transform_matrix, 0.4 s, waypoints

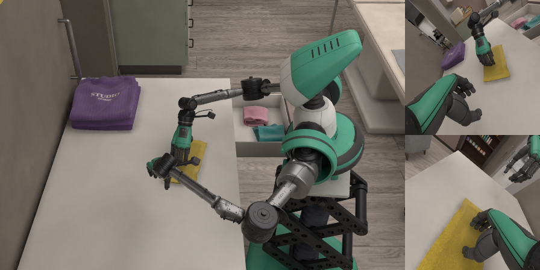R 529 49 831, 1 0 -100, -7 100 0, 51, tips 15 14 124, 21 80 126, 4 79 126, -12 80 122, -28 82 109. L 530 300 956, 3 -4 -100, -51 86 -4, 40, tips 15 -19 124, 21 -74 125, 4 -75 125, -12 -75 121, -27 -76 110. Base. Camera 134 1310 2139, 19 -72 -67, -97 -26 1
right matrix: -0.998 -0.069 0.011 0.529 -0.069 0.998 0.002 0.049 -0.011 0.002 -1.000 0.831; gripper: 0.051; thumb: 0.015 0.014 0.124; index: 0.021 0.080 0.126; middle: 0.004 0.079 0.126; ring: -0.012 0.080 0.122; little: -0.028 0.082 0.109
left matrix: -0.861 -0.507 0.027 0.530 -0.508 0.861 -0.035 0.300 -0.006 -0.044 -0.999 0.956; gripper: 0.040; thumb: 0.015 -0.019 0.124; index: 0.021 -0.074 0.125; middle: 0.004 -0.075 0.125; ring: -0.012 -0.075 0.121; little: -0.027 -0.076 0.110
base: 0.000 0.000 0.000

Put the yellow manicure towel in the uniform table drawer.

right matrix: -0.998 -0.068 0.011 0.530 -0.068 0.998 0.002 0.048 -0.011 0.001 -1.000 0.828; middle: 0.004 0.079 0.125
left middle: 0.004 -0.074 0.125; little: -0.027 -0.077 0.110
